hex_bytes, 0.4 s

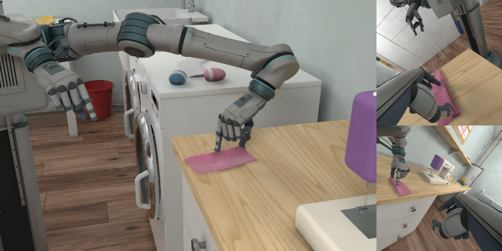R -242 337 875, 27 96 -4, 66 -21 -72, 0, tips 21 44 122, 21 90 123, 6 29 81, -8 26 73, -17 29 64. L 108 438 929, 2 100 0, 93 -2 36, 21, tips 21 -23 123, 21 -90 123, 5 -28 81, -8 -26 73, -17 -29 64. Camera 1269, 0 38 92, 100 1 0

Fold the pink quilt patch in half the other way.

801800800800800800FFF8008008008008008008008008008008008008008008008438018BB8027FF812C73800800800800800800800800800800800800800800800
